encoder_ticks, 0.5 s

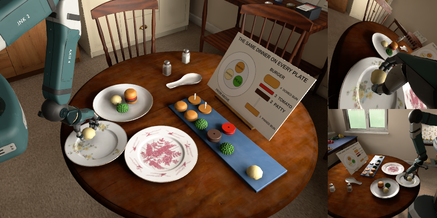R joints -27 69 138 -64 0, 333 158 56, 0 0 -100, 89 46 0, 47, tips 16 15 124, 24 76 125, 7 77 125. Torso joints 778. Base. Camera 140 -616 817, 43 62 -65, 82 -57 0
1738,2837,3615,1318,2048,47,16,15,124,24,76,125,7,77,125,778,0,0,2048

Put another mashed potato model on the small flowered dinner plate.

1739,2836,3614,1320,2048,32,16,29,122,23,70,124,7,69,123,778,-6,0,2048
